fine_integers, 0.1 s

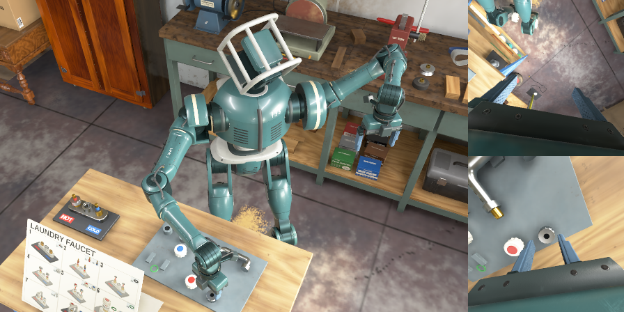R 593 -247 61, -1 0 -100, 82 57 -1, 46. L 310 354 325, 0 0 -100, 0 100 0, 110. Base. Camera 1277 -284 1384, -68 12 -72, 17 98 -1
59285,-24669,6050,-14455,-27792,97,4638,31004,35399,32460,-19,31408,-9,11000,0,0,0

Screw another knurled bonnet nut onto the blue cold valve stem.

59331,-24592,4431,-14457,-27785,108,4638,31005,35394,32458,-14,31408,-9,11000,-12,-8,0
